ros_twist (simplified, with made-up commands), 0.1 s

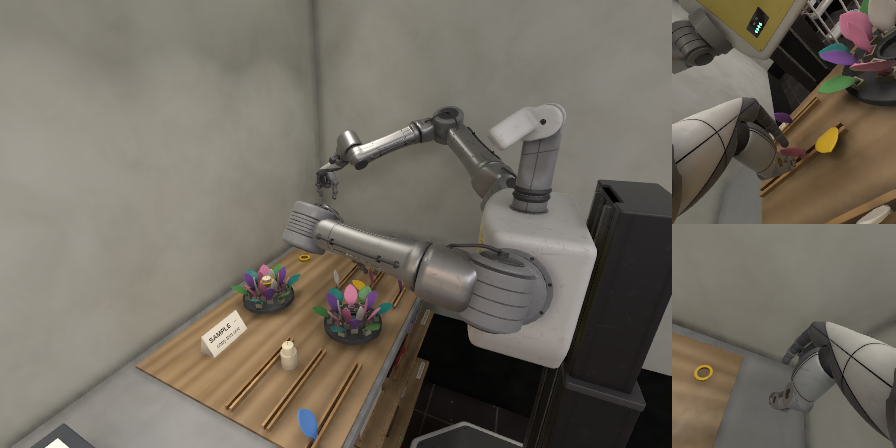R 726 -361 252, 0 0 -100, 96 -26 0, 34, tips 13 16 134, 16 86 135, 7 48 80, -11 44 71. L 464 -172 69, -16 -26 -95, 99 0 -16, 7, tips 16 -34 134, 16 -68 135, 7 -47 80, -10 -43 71. Base. Camera 101 726 641, 44 -81 -38, -88 -47 -3

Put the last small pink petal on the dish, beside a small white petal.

right_twist: {linear: {x: 0.000, y: 0.000, z: 0.000}, angular: {x: 0.00, y: 0.00, z: 0.00}}
right_gripper: {position: 0.034}
right_thumb: {thumb_x: 0.000, thumb_y: 0.000, thumb_z: 0.000}
right_index: {index_x: 0.000, index_y: 0.000, index_z: 0.000}
right_middle: {middle_x: 0.000, middle_y: 0.000, middle_z: 0.000}
right_ring: {ring_x: 0.000, ring_y: 0.000, ring_z: 0.000}
left_twist: {linear: {x: 0.000, y: 0.000, z: 0.000}, angular: {x: 0.00, y: 0.00, z: 0.00}}
left_gripper: {position: 0.003}
left_thumb: {thumb_x: 0.003, thumb_y: -0.021, thumb_z: 0.000}
left_index: {index_x: 0.007, index_y: 0.020, index_z: 0.000}
left_middle: {middle_x: 0.000, middle_y: 0.000, middle_z: 0.000}
left_ring: {ring_x: 0.000, ring_y: 0.000, ring_z: 0.000}
cmd_vel: {linear: {x: 0.000, y: 0.000}, angular: {z: 0.00}}
